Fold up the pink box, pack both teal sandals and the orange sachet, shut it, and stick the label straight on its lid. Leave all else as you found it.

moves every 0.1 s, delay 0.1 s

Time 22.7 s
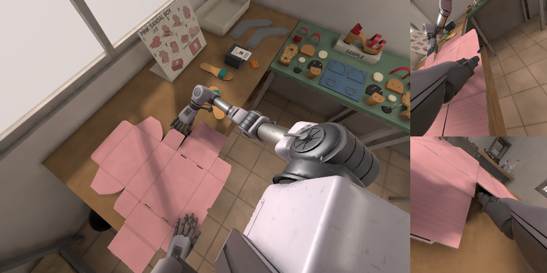C568 R476697345488598487432483428030t555604574i530645596m505653602r480645597l456622585e549635319 L480689206500600502468502405029t555396574i530357597m505346602r480360603l456379588e510628119

L469474539491501503500m500501500
L462481549490501503500
L460485550490501503500
L460488548490501503500
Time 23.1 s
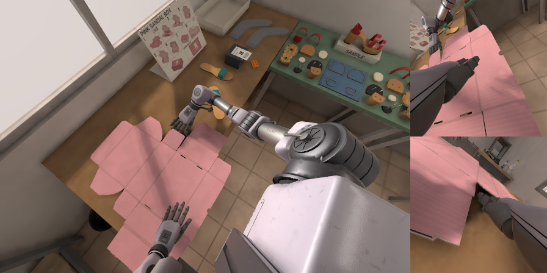C568 R476697345488598488432483428030t555604574i530645596m505653602r480645597l456622585e550635319 L468679220496599490467489406029t555396574i530357597m505347602r480359602l456380588e505643140

L464495544491502503500
Rm500501499 L477512530494501502500
L489527514
L497535502499500501500
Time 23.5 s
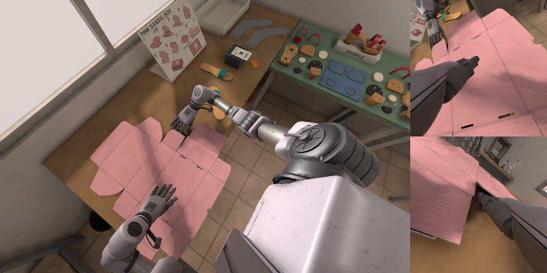C568 R475697345488598488432483428030t555604574i530645596m505653602r480645597l456622585e550635318 L453680238492597477467476409029t555396574i530357597m505347602r480359602l456380588e498651173

L500534499
L500521500m500501502
R500499501 Lm500501502
Lm500502503r500498498
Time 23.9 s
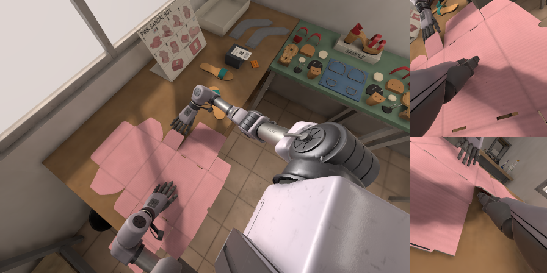C568 R476698345488598487432482428030t555604574i530645596m505653602r480645597l456622585e550635319 L452689239492598481466479408031t555396574i530357597m505343597r480357599l456380588e499651171

Lm500503505r500498497
Lm500504505
Li500501501m500505507r500499498
Li500500501m500506508
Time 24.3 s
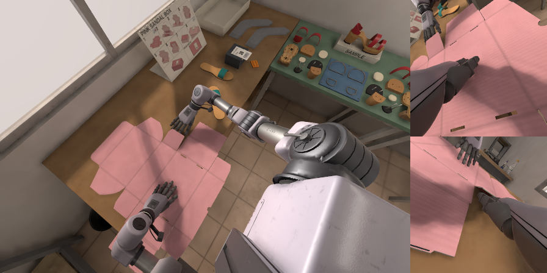C568 R475697345488598487432482429030t555604574i530645596m505653602r480645597l456622585e550635319 L452690239492598482466480408031t555396574i530357597m505342596r480356598l456380588e499651171

Lm500507509r500499497
Lm500508510r500499497
Lm500508510r500499496
R501499501 Lm500509510r500498495
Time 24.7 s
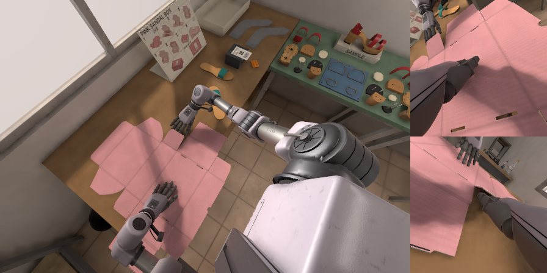C568 R476697345488598487432482428030t555604574i530645596m505653602r480645597l456622585e550635319 L452689239492598482466480408031t555396574i530357597m505342597r480355598l456380588e499651171

Lr500497494
R498494496498499502500 Lm500510511r500500501
R493484488494498505500 Li500500499m500511512r500500502
R490480478493498507500 Lm500512513r500502504
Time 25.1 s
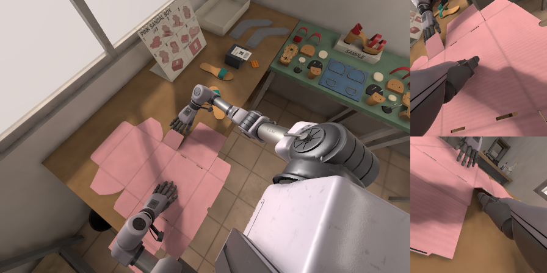C568 R474694342485597483434477428030t555604574i530645596m505653602r480645597l456622585e550636318 L453689239493598482466481408031t555396574i530357597m505343597r480354595l456380588e499651171

R491483472494499506500i500499501 Lm500512513
R490488466496500503500i500500499 Lm500512513
R487494465499501500500i500500499 Lm500513513
R485501466502503498500i500499500m500503497 Li500500501m500513514
